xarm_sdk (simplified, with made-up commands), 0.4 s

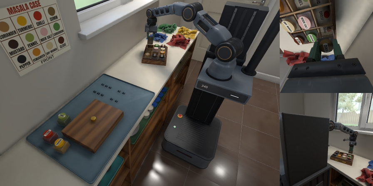R -136 -582 127, 0 0 -100, 33 -95 0, 35. Base. Camera 1030 -48 703, -64 -34 -69, -49 87 2
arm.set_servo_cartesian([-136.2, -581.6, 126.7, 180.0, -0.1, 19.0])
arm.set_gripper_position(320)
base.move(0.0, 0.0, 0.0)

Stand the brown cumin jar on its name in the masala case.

arm.set_servo_cartesian([-138.1, -581.7, 123.2, 180.0, 0.0, 19.1])
arm.set_gripper_position(237)
base.move(-0.2, 0.0, 0.0)
